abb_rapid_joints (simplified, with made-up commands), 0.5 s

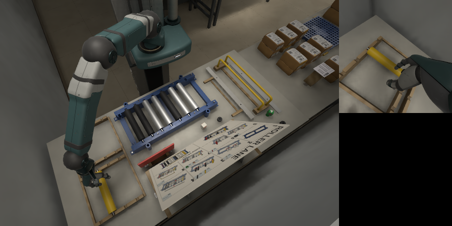R joints 44 63 66 40 42, 547 -430 103, 8 49 -87, 12 -87 -48, 17, tips 21 36 125, 21 96 125, 5 41 63. Torso joints 742. Base. Camera 736 -172 902, -41 15 -90, 40 92 -3
MoveAbsJ [44.4,62.6,66.1,40.3,42.3], v10, fine, tool0;
g_MoveTo 17.2;
Set_thumb [20.7,36.1,124.7];
Set_index [21.1,96.1,125.5];
Set_middle [5.3,40.6,63.5];
Set_torso [742.0];
Set_base [0.0,0.0,0.0];

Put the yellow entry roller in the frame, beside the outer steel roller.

MoveAbsJ [44.3,71.6,51.0,45.4,43.4], v150, fine, tool0;
Set_thumb [20.5,36.1,124.6];
Set_index [21.5,96.0,125.1];
Set_middle [5.3,40.0,63.5];
